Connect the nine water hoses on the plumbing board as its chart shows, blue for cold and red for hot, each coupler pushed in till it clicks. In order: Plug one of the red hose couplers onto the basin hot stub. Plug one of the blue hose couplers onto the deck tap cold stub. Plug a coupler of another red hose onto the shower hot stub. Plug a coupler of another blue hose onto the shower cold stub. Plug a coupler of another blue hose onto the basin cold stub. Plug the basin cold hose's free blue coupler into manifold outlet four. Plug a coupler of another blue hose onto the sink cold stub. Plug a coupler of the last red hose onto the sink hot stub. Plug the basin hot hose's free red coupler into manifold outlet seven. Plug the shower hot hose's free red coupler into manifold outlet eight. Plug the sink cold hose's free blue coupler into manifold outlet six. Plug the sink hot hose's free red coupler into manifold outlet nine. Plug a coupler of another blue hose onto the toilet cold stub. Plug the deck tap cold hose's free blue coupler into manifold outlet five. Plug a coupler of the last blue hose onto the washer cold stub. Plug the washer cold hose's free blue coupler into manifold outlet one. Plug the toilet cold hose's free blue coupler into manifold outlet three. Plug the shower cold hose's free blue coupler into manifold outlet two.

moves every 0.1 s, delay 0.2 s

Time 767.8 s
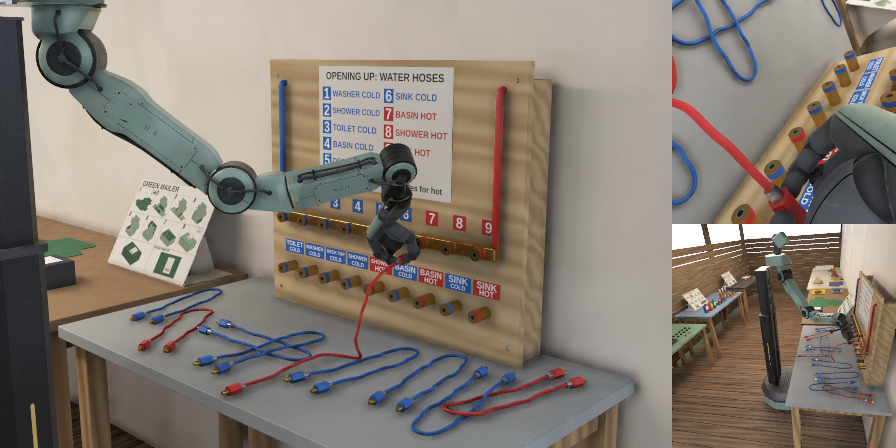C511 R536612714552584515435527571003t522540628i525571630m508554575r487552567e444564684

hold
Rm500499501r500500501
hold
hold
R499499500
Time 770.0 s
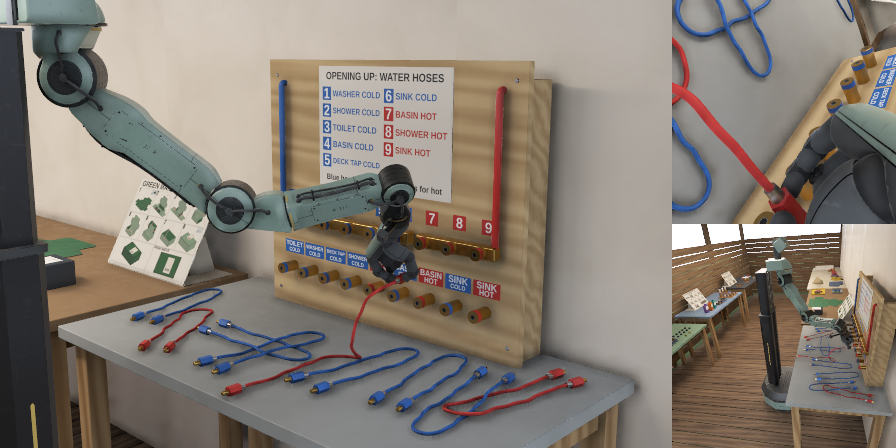C511 R536625713552584515435527571004t522540628i525571630m508554576r486552567e444576684

R500520500e500520500
R500520500e500520500
R500519500e500520500
R500520500e500520500
R499518500e500520500
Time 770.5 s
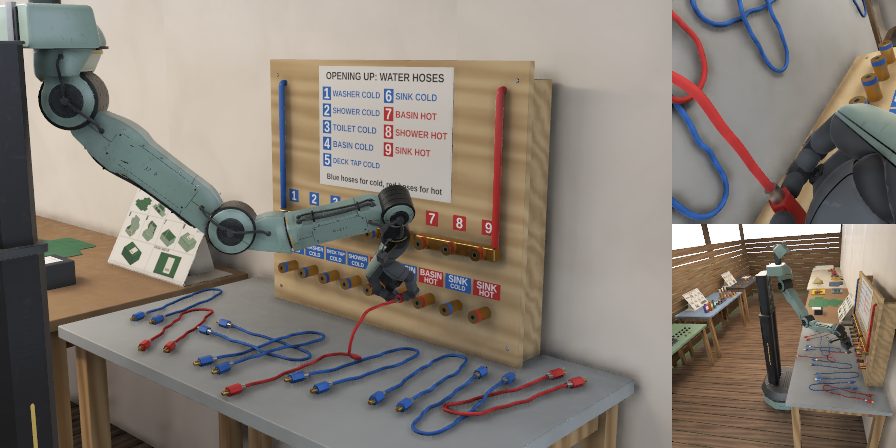C511 R536636713552584515435528571004t522540628i525571630m508554576r486552567e444587684

R499512500e501519500
R500505500
hold
hold
hold
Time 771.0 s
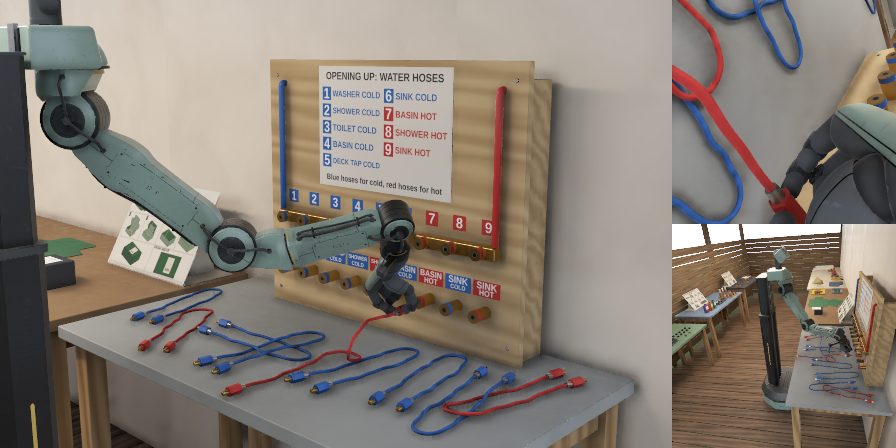C511 R536641713552584515435528571004t522540628i525571630m508554576r486552567e444594684

hold
hold
hold
hold
hold
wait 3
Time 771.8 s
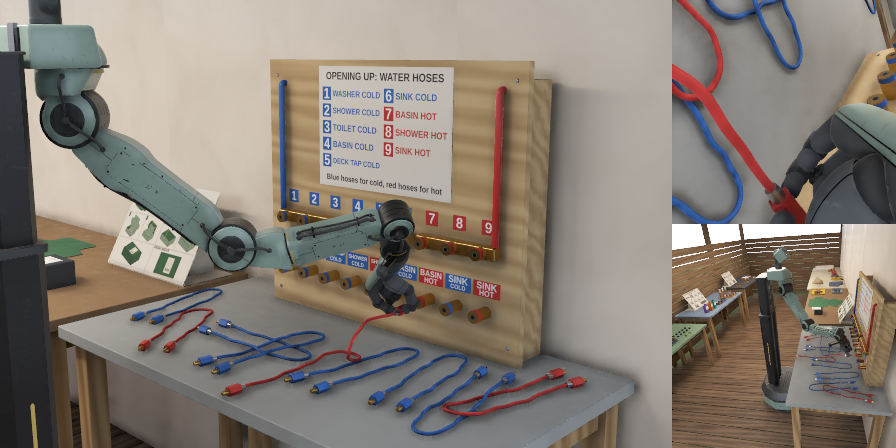C511 R536642713552584515435528571004t522540628i525571630m508554576r486552567e444594684

hold
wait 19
Rt502511496i501491496
hold
hold
hold
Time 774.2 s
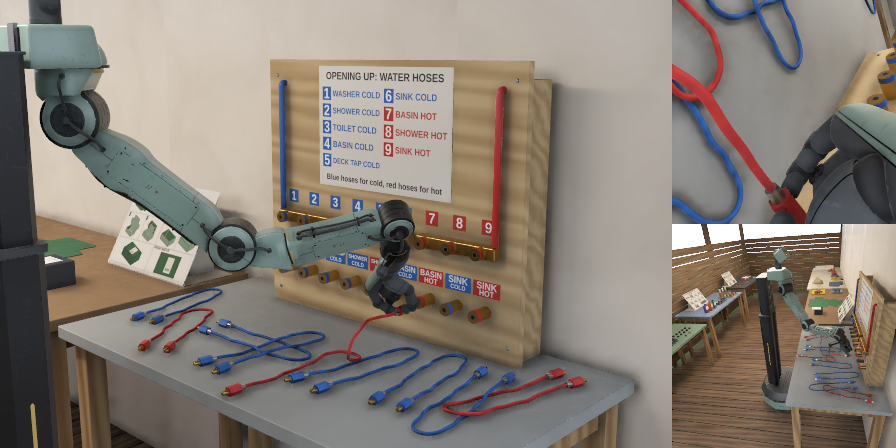C511 R536642713552584515435528571004t522540628i524571630m508554576r486552567e444594684

hold
R505499506
R510498510
R508498507
Rt502511495
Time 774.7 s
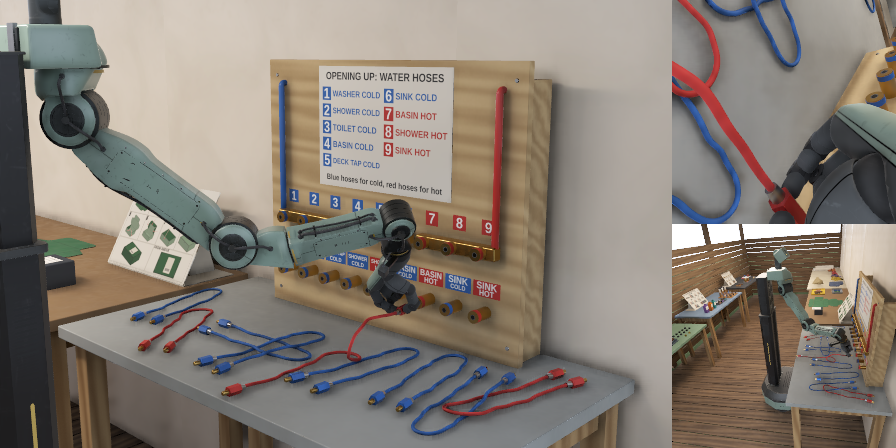C511 R538641716552584515435528571004t523540629i524571630m508554576r486552567e446592685

hold
hold
hold
hold
hold
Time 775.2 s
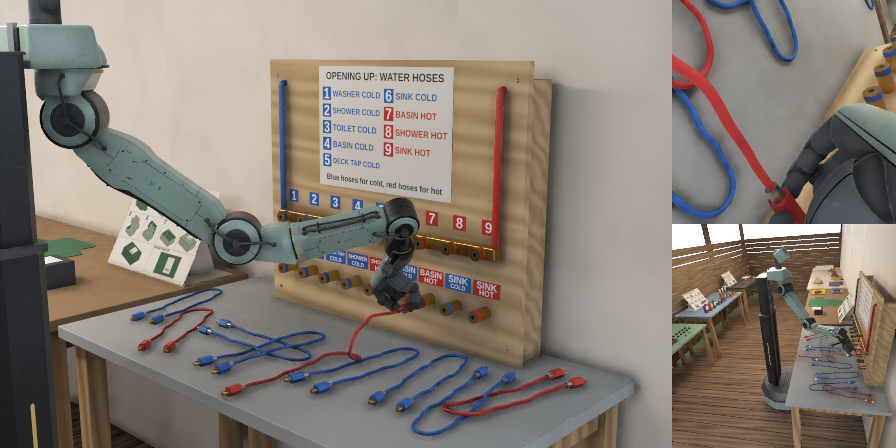C511 R539641716552584515435528571004t523540629i524571630m508554576r486552567e446591685

hold
hold
hold
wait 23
R501500503
R503500506
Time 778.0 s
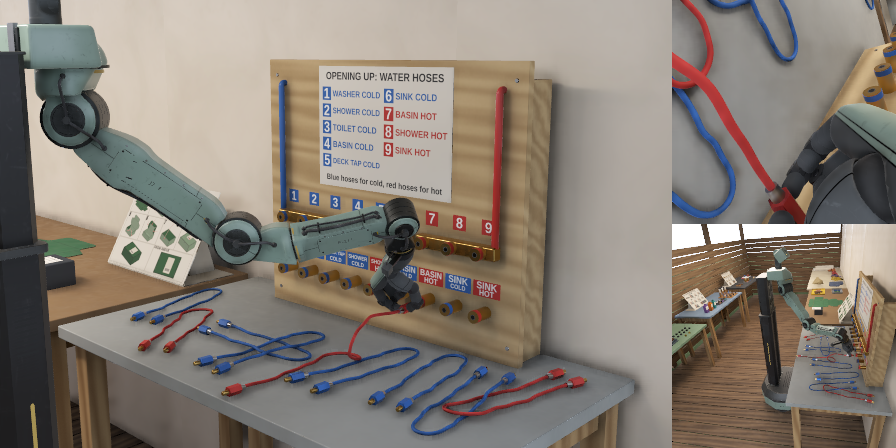C511 R539641716552584515435528571004t523540629i524571630m508554576r486552567e446591685

R503500506
R502501504
R502500502
R502499502499499501500
R503498502498499502500
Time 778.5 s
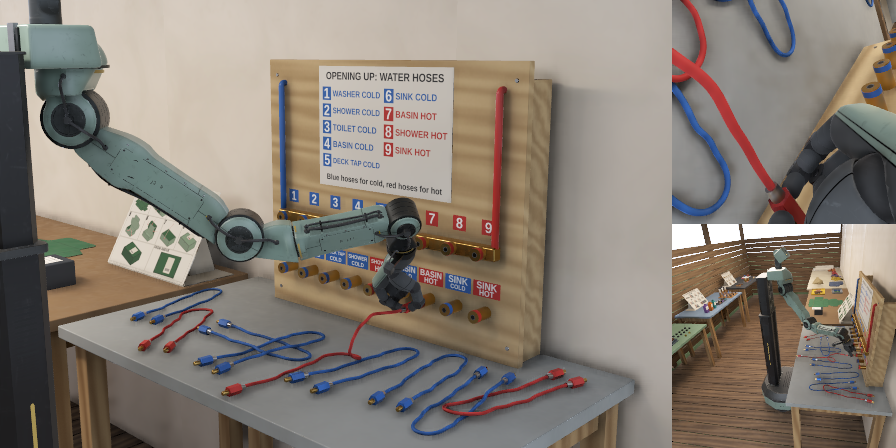C511 R540641718552584515435528571004t523540629i524571630m508554576r486552567e448590687

R503498502498499502500
R503499502498499502500
R504498502498499502500t500513493i502488494
R503499503498499501500t501516492i503486493
R503499502t501518491i503484492
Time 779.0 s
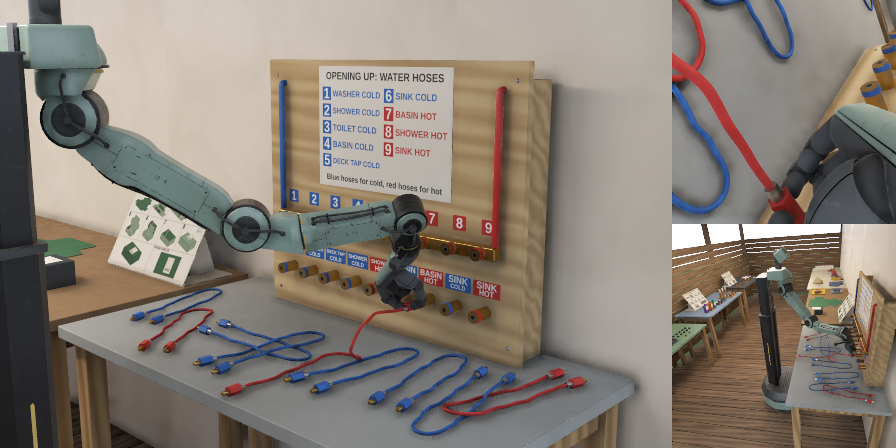C511 R541641719548587513432527568004t523540628i524571630m508554576r486552567e452584688

R502499502500500500500t502520489i503482490
Rt502522488i503480488
R502500502t502523487i503479487
hold
hold
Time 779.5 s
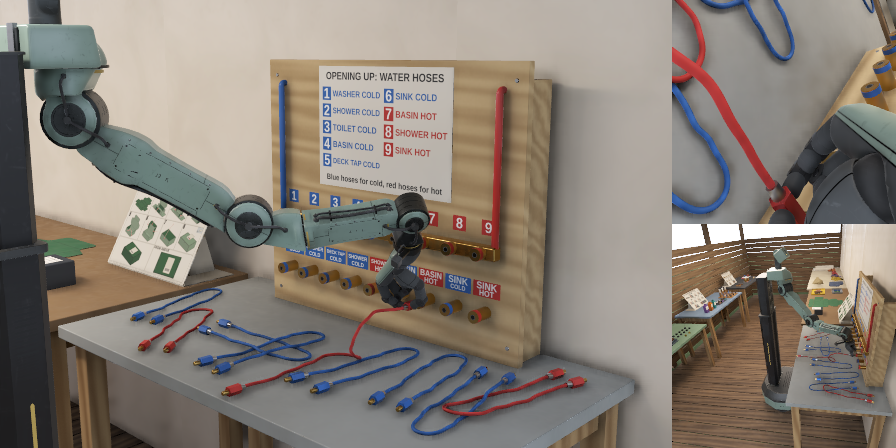C511 R541641719548587512432528567003t523540628i524572630m508554576r486552567e452583688

hold
hold
R504499503
R507499505
R508498506500501500500
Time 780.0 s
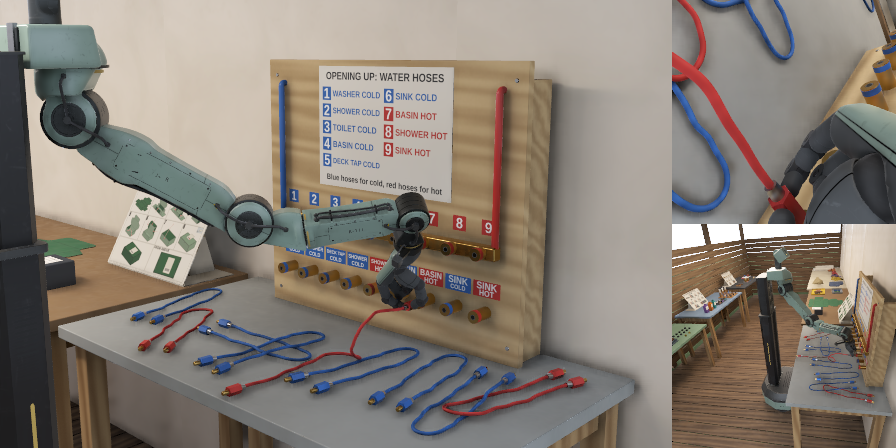C511 R542641719548587513432528568003t523541628i526572630m508554576r486552567e453582689

R510497507
R511497508
R512497508
R512497508t501521489
hold
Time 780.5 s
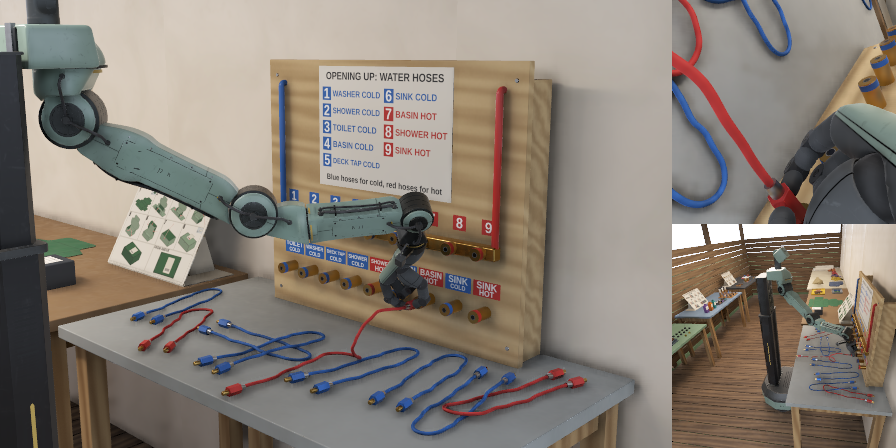C511 R544641721547587512432527568002t524542627i526573630m508554576r486552567e456577690

hold
R505498504t500515493i501482491
R502500503t500505498i500493498
R502500502t501500500i501500500
R502499502t501500500
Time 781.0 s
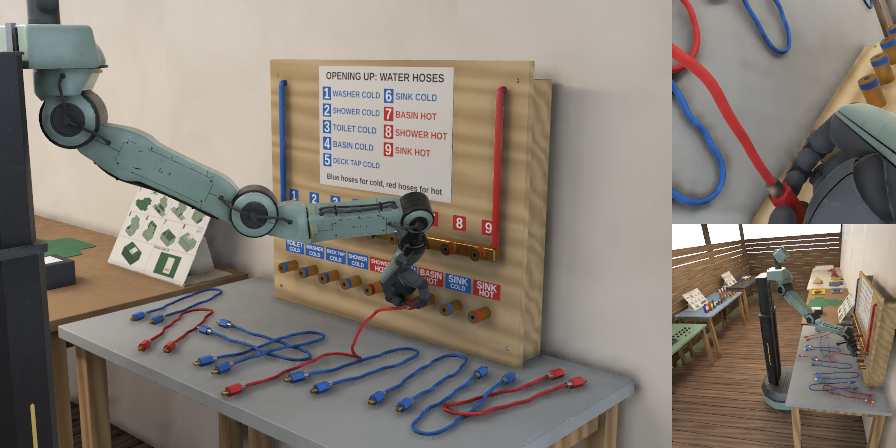C511 R543641721548587512432528568002t524542627i524573630m508554576r486552567e454579689

R502500501t500499500i501501500
hold
Rt499497500i500502499
R499498499t499492502i499506499m500499504r500498503
R493489497501500500500t498489502i498510499m500499507r500499506
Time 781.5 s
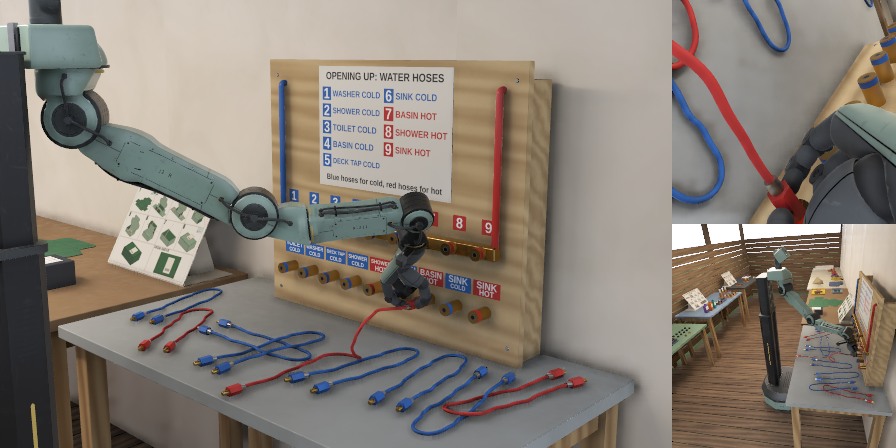C511 R544641721548587512432528568006t525539627i526575631m508554576r486552567e455579690

R486480494503500500500t498492501i497507500m500500507r500499506
R479478488506499499500t499497500i498502501m500500507r500499507
R474479481511498499500t499500500m500500507r501499505
R473484477512497499500r501498505
R475493477508498499500m500500503
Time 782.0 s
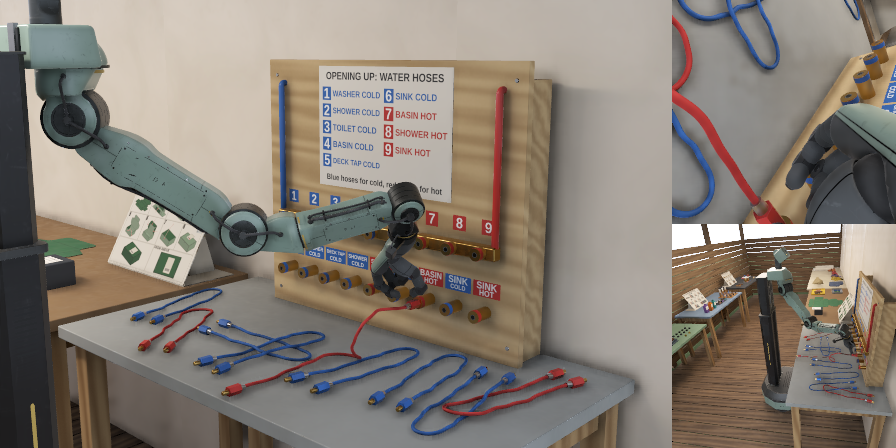C511 R535631716549585521432522570019t523530629i523583631m508553586r486550577e447590684

R481501482r500499502
R490503492
R497501498
hold
R500500499
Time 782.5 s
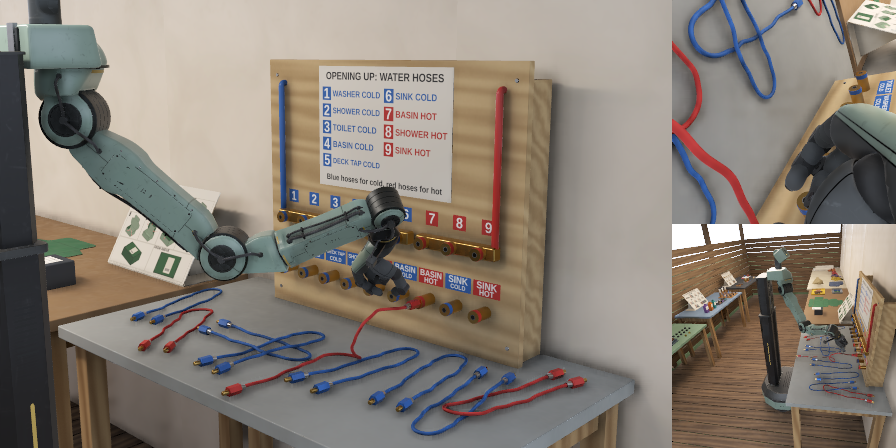C511 R527629709550582528431518570019t522530629i523583631m508553589r487548580e441598679

hold
hold
R500498500
R500493500e501493500
R500487500e500486500
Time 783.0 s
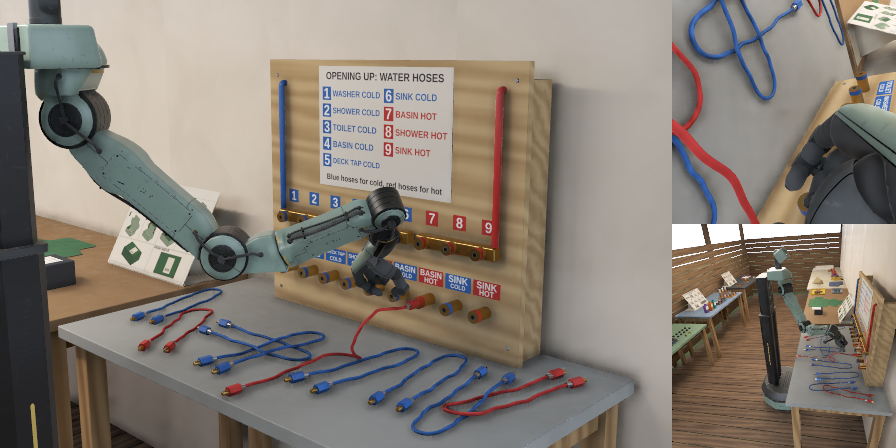C511 R527629709549583528431518570019t522530629i523583631m508553589r487548580e441598679

R500482500e500480500
R499478500e500478500
R499473500e501477500
R500473500e502477500
R500476500e501478500
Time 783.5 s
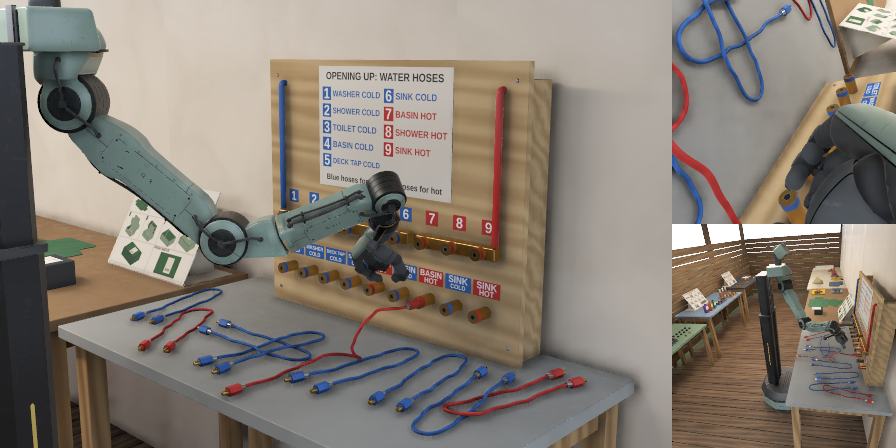C511 R527618709549583528431518570019t522530629i523583631m508553589r487548580e441587679

R500479501e501478500
R500479501e500478500
R500479500e500478500
R500477500e501478499
R499479500e500479499
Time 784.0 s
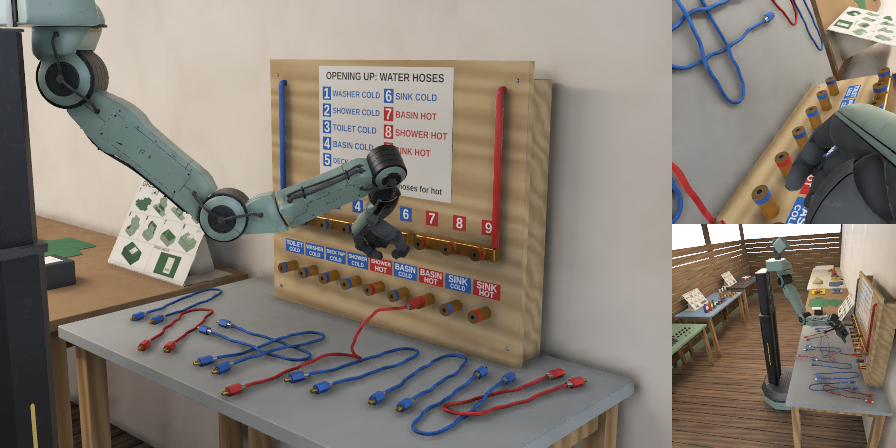C511 R527606709549583528431518570019t522530629i523583631m508553589r487548580e441575679

R499479500e500479500
R500478500e501478500
R500479500e501478500
R500479500e500478500
R500479500e500478500
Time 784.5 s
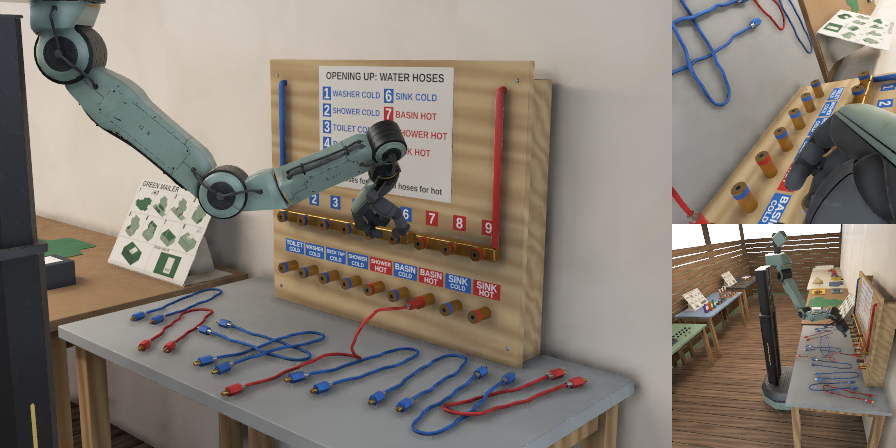C511 R527594709549583528431518570019t522530629i523583631m508553589r487548580e441563679

R500479500e500478500
R500482500e500479500
R500487500e499483500
R499494500e499491500
Re500498500
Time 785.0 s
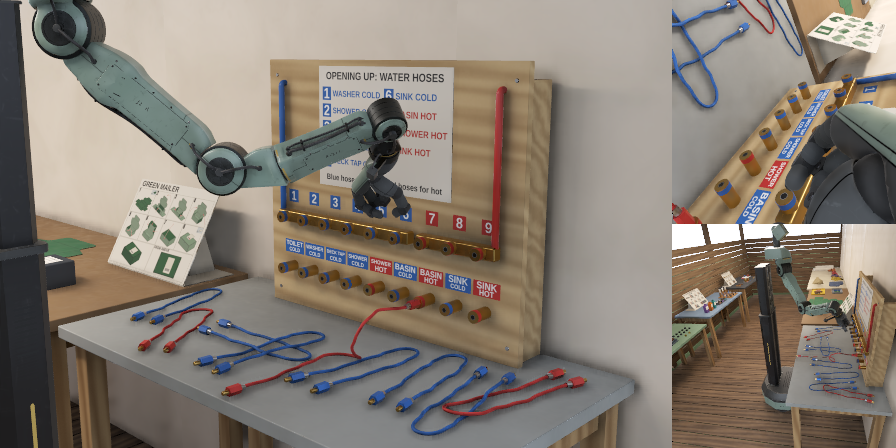C511 R527584709549583528431518570019t522530629i523583631m508553589r487548580e441552679

R500499500
hold
hold
hold
R486507499500500501500
R472515497
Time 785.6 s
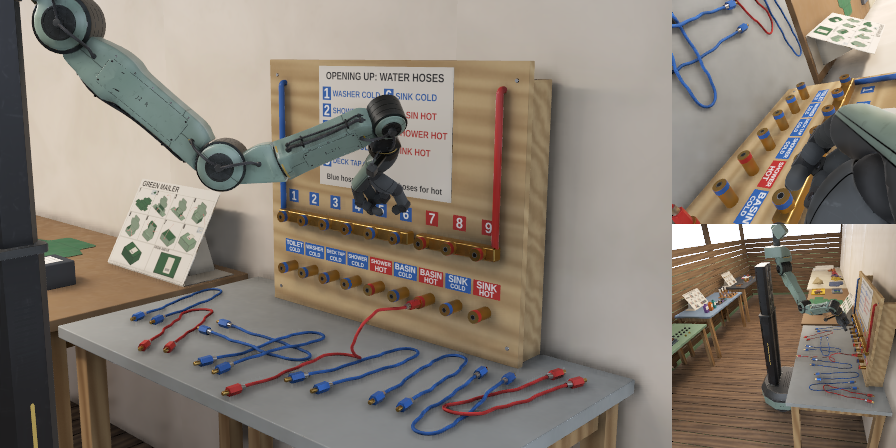C511 R527583709549583528431518570019t522530629i523583631m508553589r487548580e441552679

R460525496498502503500
R454531495496505505500
R450536495494507506500
R449538495493508506500
R449539496491508507500
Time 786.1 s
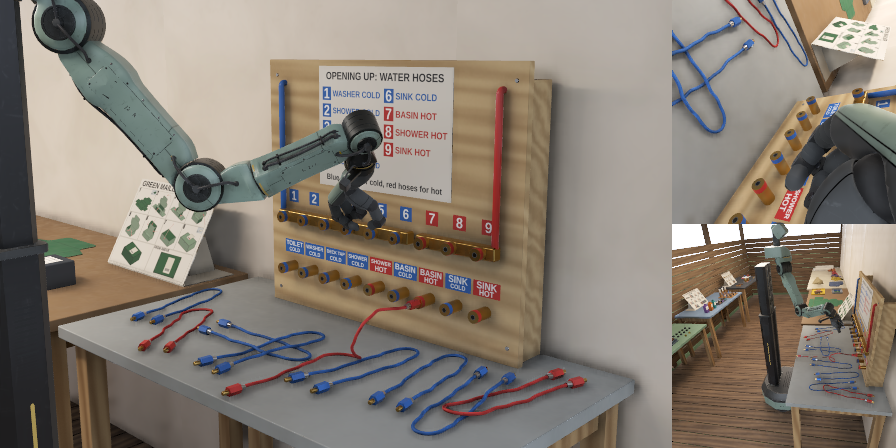C511 R509596706546586522434517573019t522530629i523583631m508553589r487548580e422567679

R449539496489507507500
R450539495488506508500
R450540495487505509500
R451541495485503509500
R451541495485501510500
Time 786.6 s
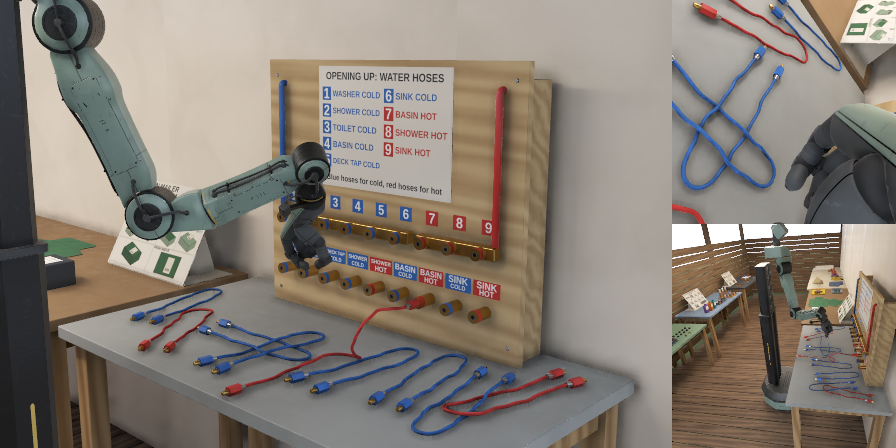C511 R480617703536593498441524577019t522530629i523583631m508553589r487548580e397579683

R452542494485500512500
R454542494485499514500
R458541494486498515500
R464539494489498515500
R474534494492499516500
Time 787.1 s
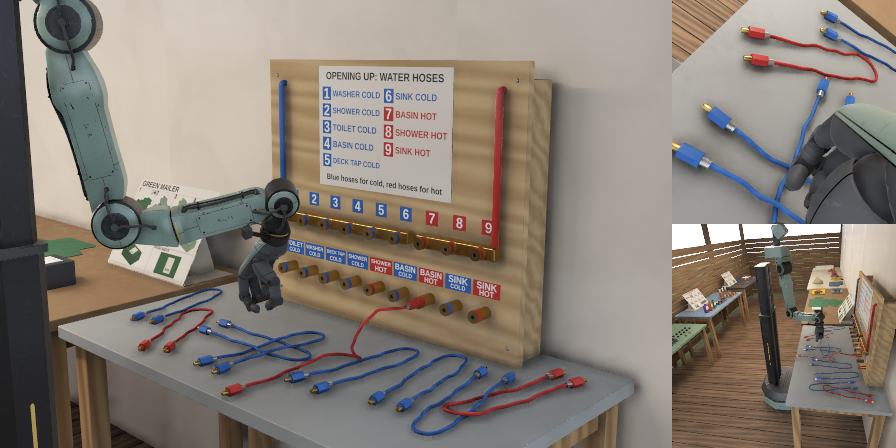C511 R453641698516594471436532569019t522530629i523583631m508553589r487548580e383583685

R483528495494499515500
R492516498497499509500
hold
hold
hold
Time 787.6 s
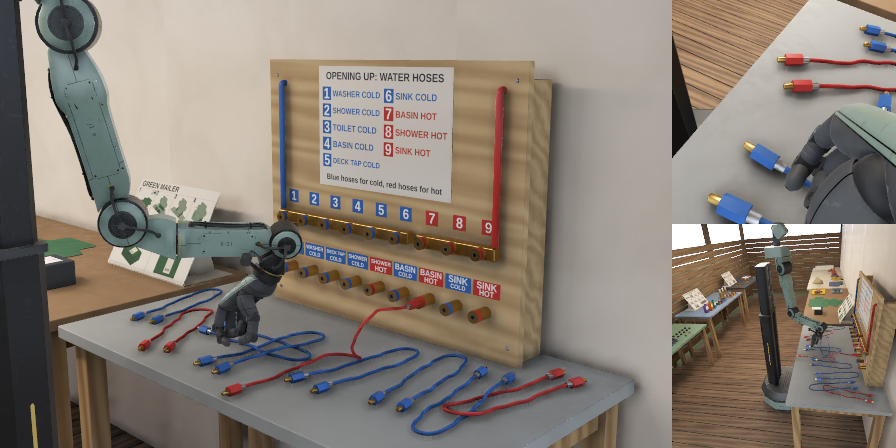C511 R442655695496591459427525564019t522530629i523583631m508553589r487548580e387582686

R496507491500502503500
R493515483500504507500
R492517481500504511500
R492516483500503513500
R495513488501501513500
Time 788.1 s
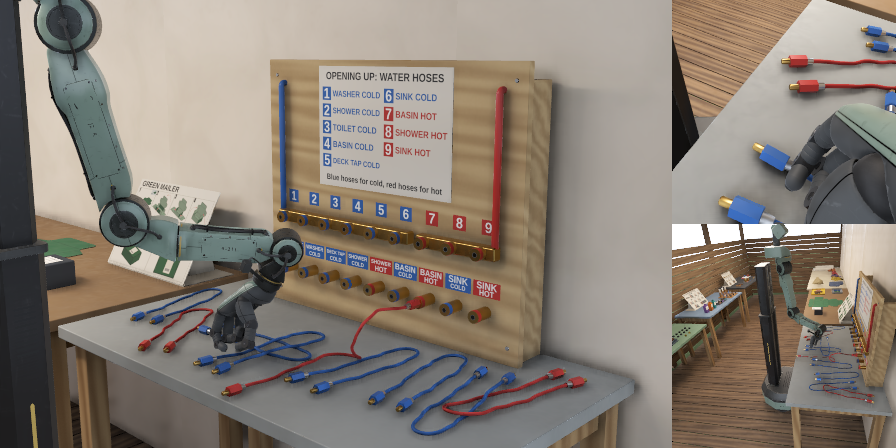C511 R439659690488591460428520567019t522530629i523583631m508553589r487548580e391581685

R497510493503500513500
R498508496503500510500
R499508497502500505500
R499506499
R499503500
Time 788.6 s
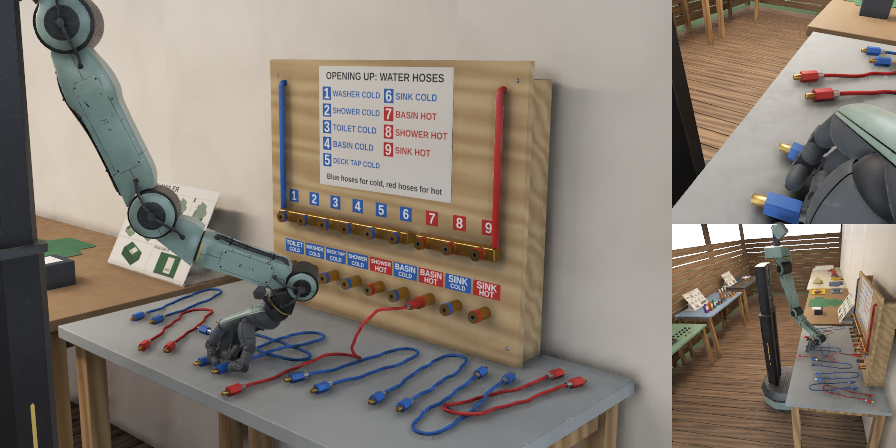C511 R436666685467587463427501568019t522530629i523583631m508553589r487548580e406576684

Rm500500501
hold
Rm500500502
Rt500503500i500497500
Rt500505500i500495500
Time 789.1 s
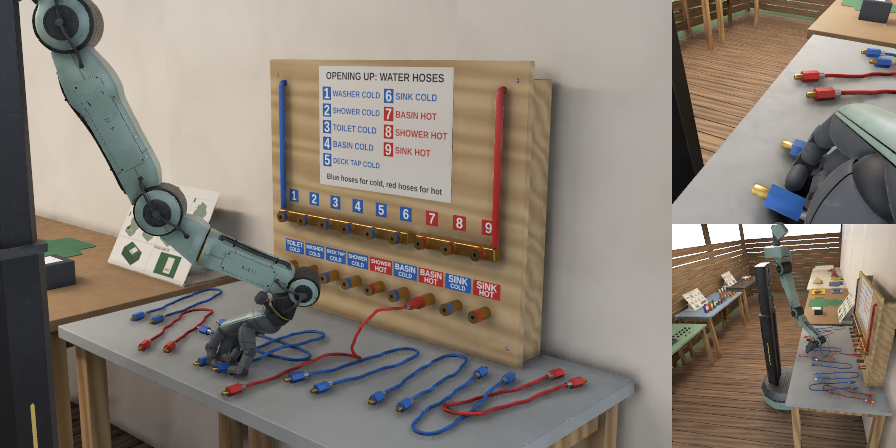C511 R436666685467587464427501568018t522530629i523583631m508552588r487548580e407576684

Ri500495500m500500501
Ri501495500
Ri501495500
Rt500502500i501495500
Rt500503500i499500500
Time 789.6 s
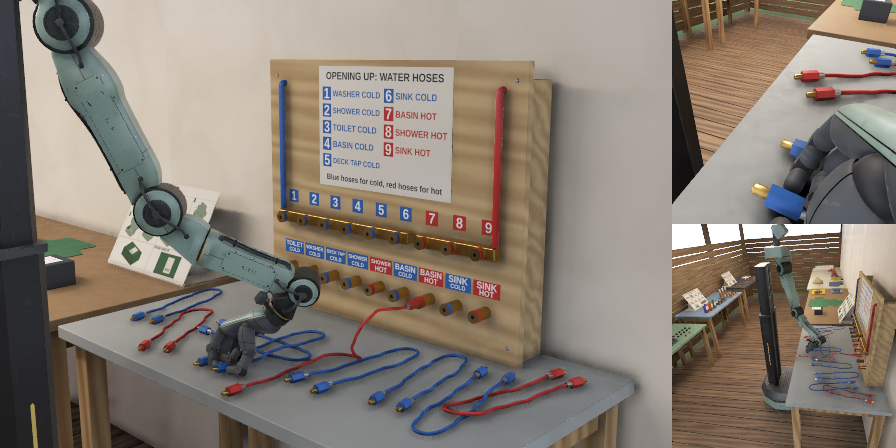C511 R436667685467587464427501568010t523535629i524576631m508552588r487548580e406576684

Rt500503500
Rt500501499i500497498
Rt501510495i503487494m500500498r500500497
Rt502518490i504480489m500500496r500500496
Rt502522489i504479488m500500496
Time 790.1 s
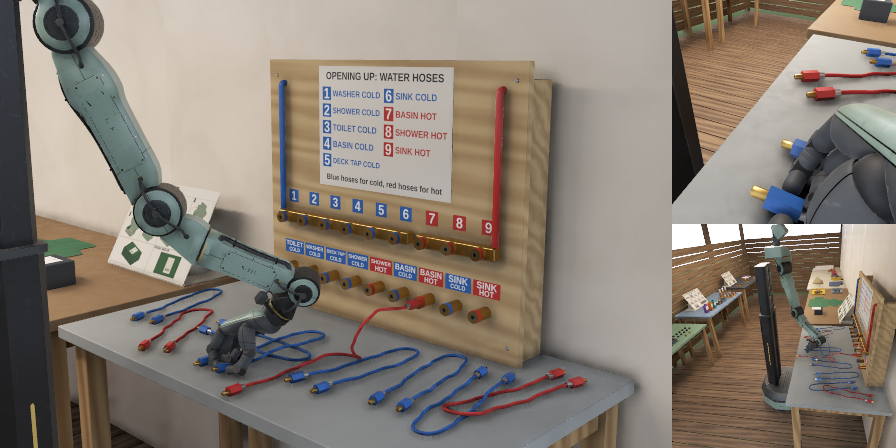C511 R436667685467587464427501568007t523537628i524574630m508552588r487548580e406576684

Rt502517492i502485493m500500496r500500496
Rt502518491i501485493m500500496
Rt503521490i502483492m500500496r500500497
Rt503524488i502480490m500500496r500501497
R500501500500499501500t503524487m500500496r500501497
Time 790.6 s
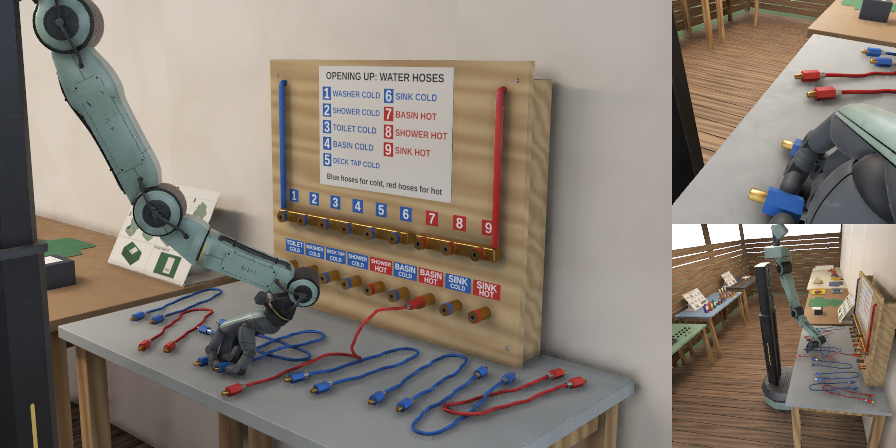C511 R436667685467587463427501568004t522538628i527569628m508552581r487548574e406576684

Rm500501497r500501497
R500501500500500500500i504480489r500501497
hold
hold
Rm500501499r500502499
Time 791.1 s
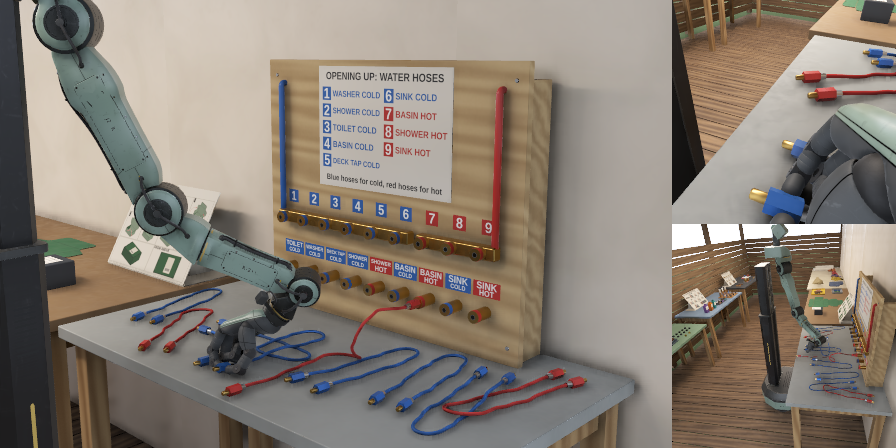C511 R436666685467587463426501568004t522538629i525569628m508553577r487550569e407576684

R500497501498503503500
R501487501493511509500
R504477501488518514500t504521488i503482491
R507472503487521516500t504519489i503484492
R510469504487522517500t504518491i502485493
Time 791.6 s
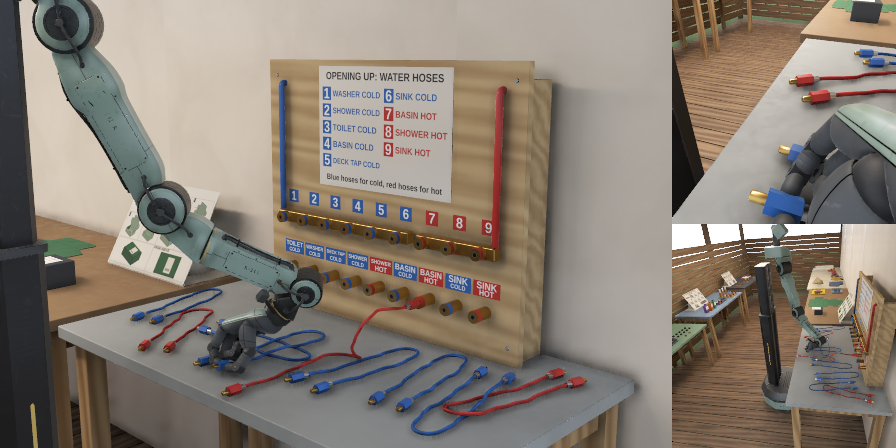C511 R435662685455581461434500575004t521538629i525569628m508554576r487552567e414572684

R517467505486525514500t504521489i503484492
R523467506486527511500t505523487i503481490
R521472507488527510500t505524486i501480489
R515478508490528511500t506524486
R507485510494529512500i503481489
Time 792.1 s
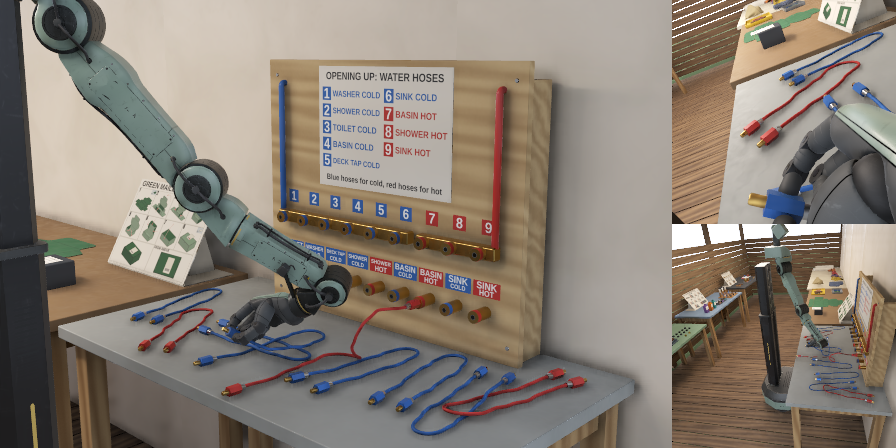C511 R443644689421555473474510596004t520538629i526568629m508554576r487552567e432560678

R502491510499530513500
R500493510503531513500
R503492509506531511500
R508491508508531509500
R512488506508528506500
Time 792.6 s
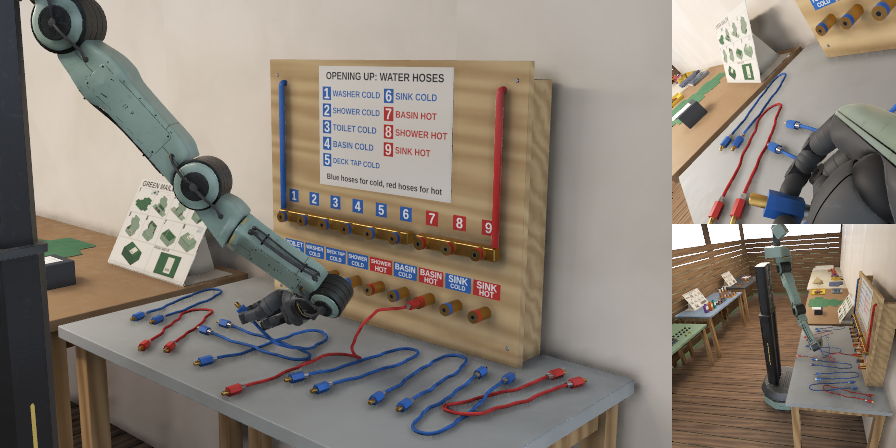C511 R446636696408534519525515596004t520538629i525568629m508554576r487552567e426563668

R511486504506521501500
R509485504504515497500
R507485504503512496500
R504482503503510496500
R500477503503509496500t507525486
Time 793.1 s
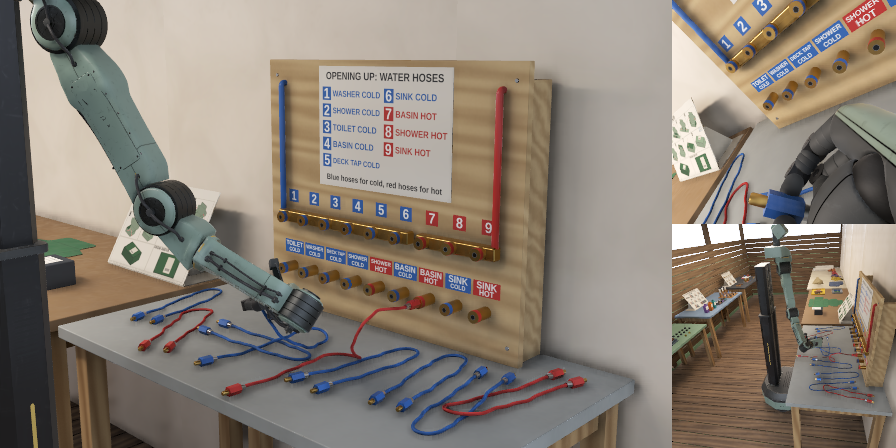C511 R452628700422526558561506579004t520538629i525568629m508554576r487552567e408574667

R496474504503509495500
R494473504503508495500
R491467505505507496500
R487457507509507497500
R485450509512506499500
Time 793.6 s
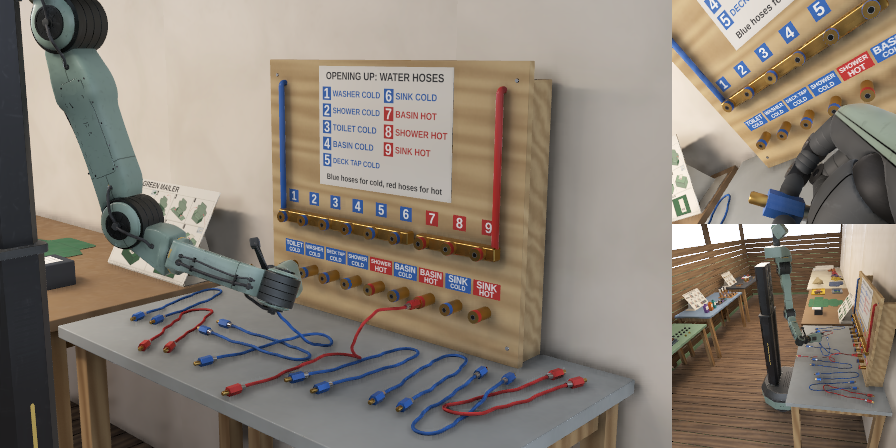C511 R452615703435529571573497568004t520538629i525568629m508554576r487552567e390581672

R488444512516503504500
R494440514520498509500
R501438514520492511500
R506437513518488511500
R508436512513488508500
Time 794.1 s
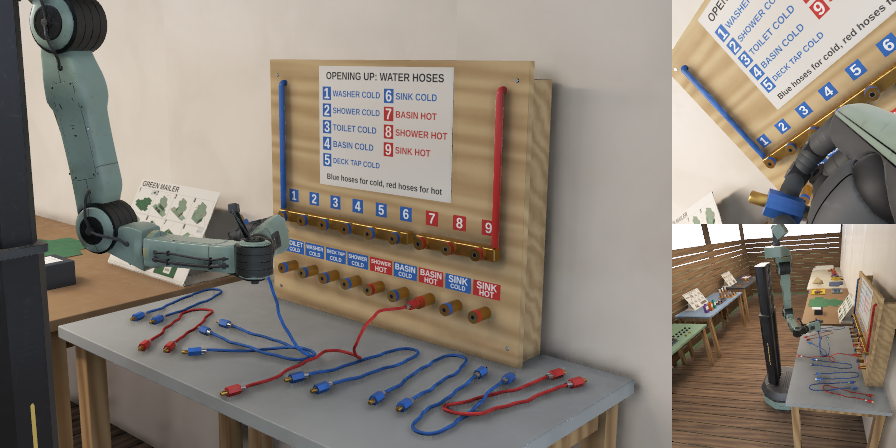C511 R447584709437505578577485563004t521538629i525568629m508554576r487552567e382583676

R508434512508491504500
R506433513505499500500
R505434512503508499500
R504435511504516499500t507525485
R503436510505521499500
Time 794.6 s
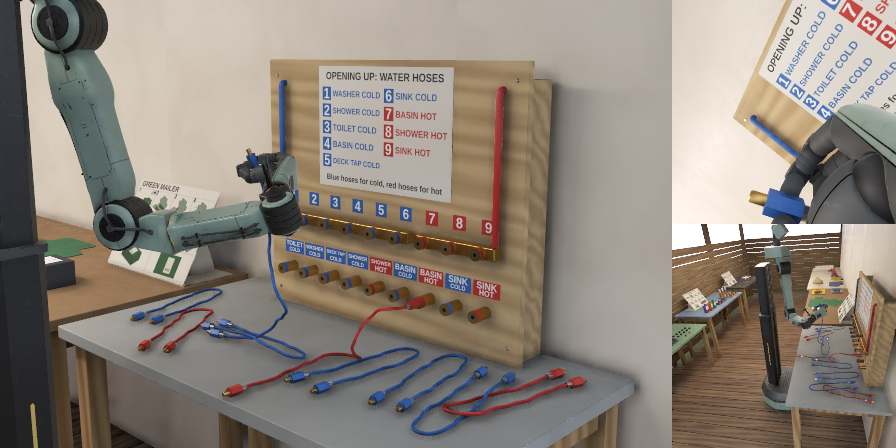C511 R451548715429488569570481569004t521538629i525568629m508554576r487552567e389581676

R503436509504522499500
R503437508504522499500
R502442507504519498500
R501449506503515498500
R501458505502510499500
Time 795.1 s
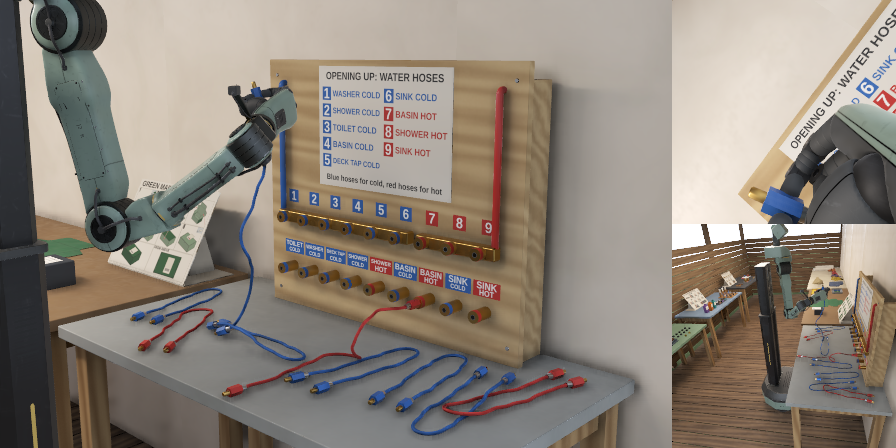C511 R455514720458485589589476538005t523538629i525568629m508554576r487552567e385582677

R500467504502506499500
R500481502
hold
R500499500
R499500500500500500500
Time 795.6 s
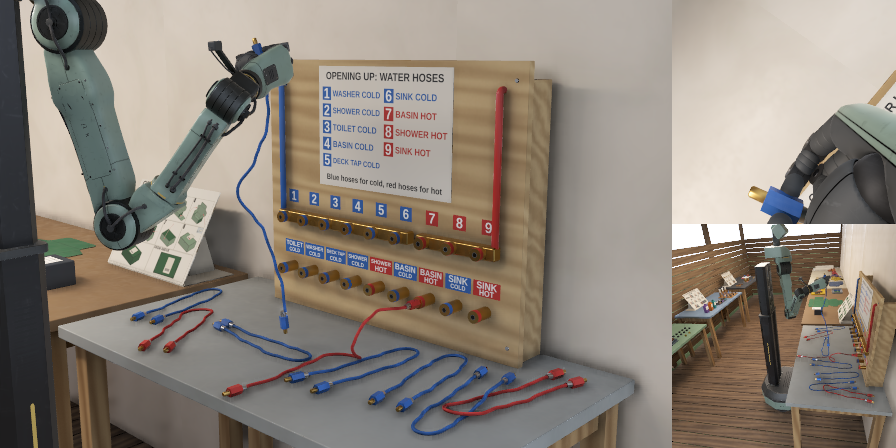C511 R456496722469484594593473526005t523537629i525568629m508554576r487552567e390581676

hold
hold
hold
hold
hold
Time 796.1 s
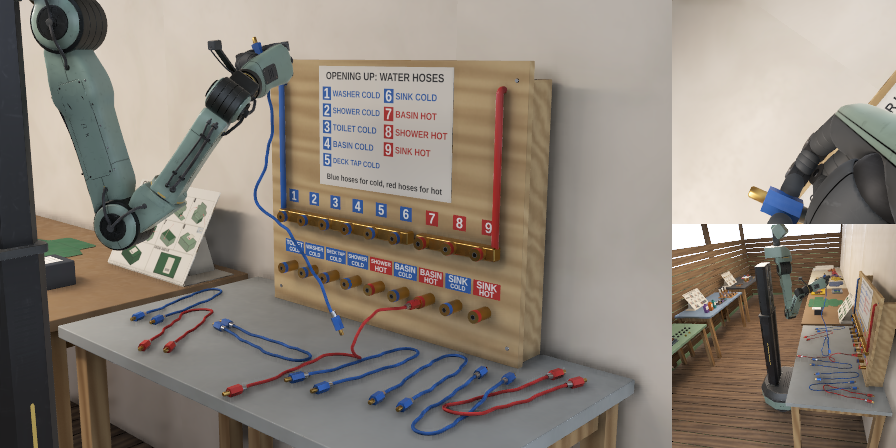C511 R456496722469483594593474526005t523537629i525568629m508554576r487552567e390581676

hold
hold
hold
hold
hold
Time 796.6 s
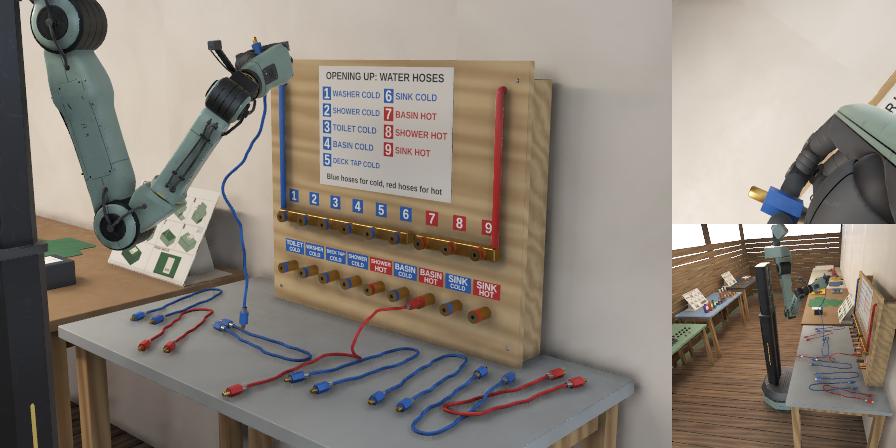C511 R456496722469483594593473526005t524537629i525568629m508554576r487552567e390581676

hold
hold
hold
hold
hold
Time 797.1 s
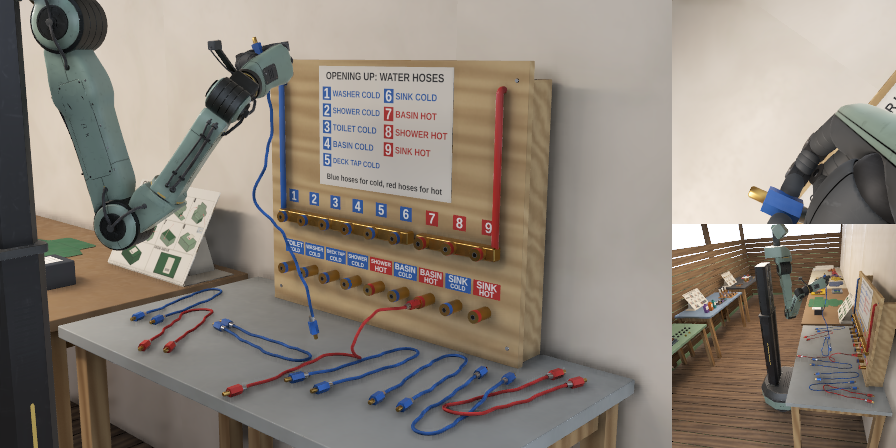C511 R456496722469483594593473526005t523537629i525568629m508554576r487552567e390581676

hold
hold
hold
hold
hold
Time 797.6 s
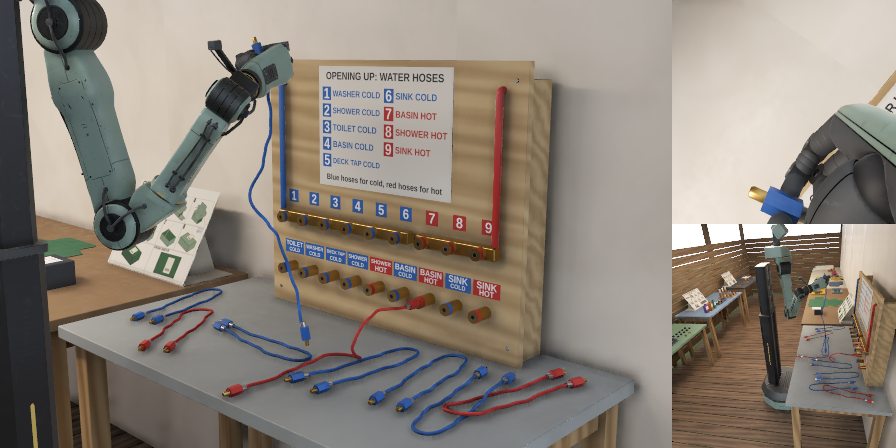C511 R456496722469484594593473526005t524537629i525568629m508554576r487552567e390581676

hold
hold
hold
hold
hold
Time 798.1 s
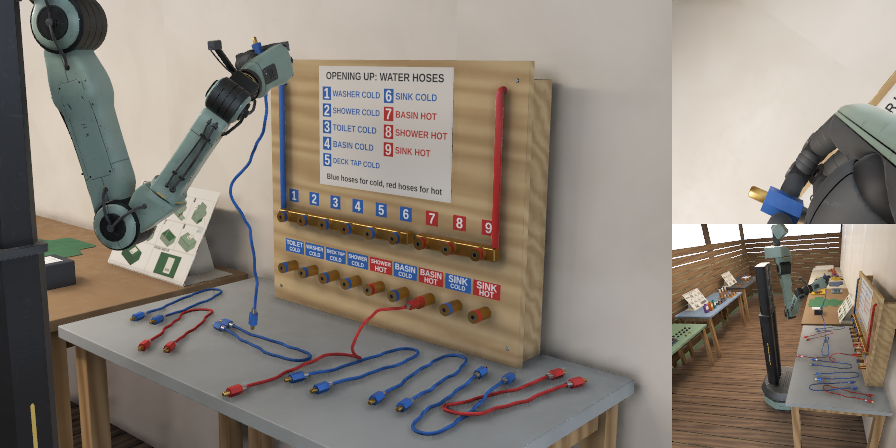C511 R456496722469483594593473526005t524537629i525568629m508554576r487552567e390581676

hold
hold
hold
hold
hold
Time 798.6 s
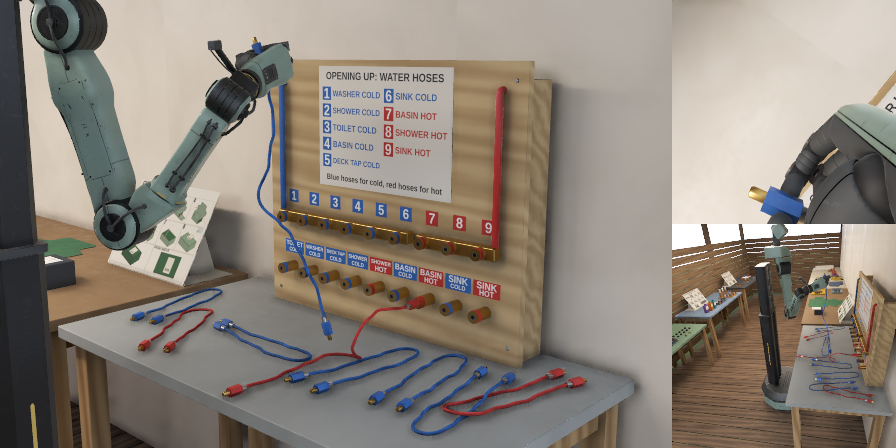C511 R456496722469483594593473526005t523537629i525568629m508554576r487552567e390581676

hold
hold
hold
hold
hold
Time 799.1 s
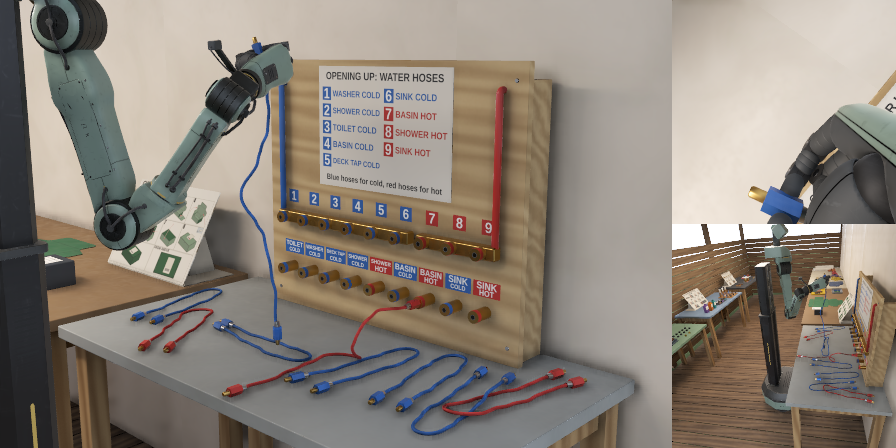C511 R456496722469484594593473526005t524537629i525568629m508554576r487552567e390581676

Rt503525485i503481490
hold
hold
hold
hold
